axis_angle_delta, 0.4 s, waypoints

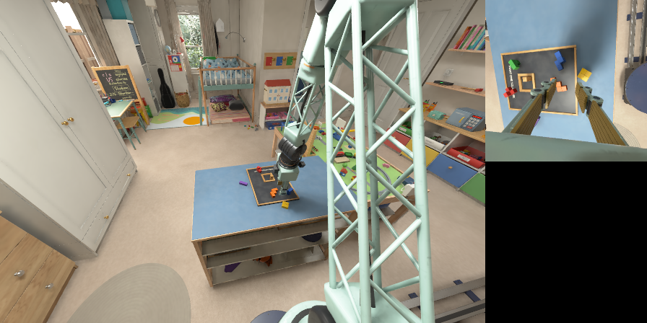R 651 -149 125, 22 -10 -97, -95 18 -24, 54. Camera 65 193 816, 77 -15 -62, -19 -98 0

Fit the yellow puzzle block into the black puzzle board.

position: -2.3 -0.8 -1.2; rotation: -0.30 0.13 0.94 29.2
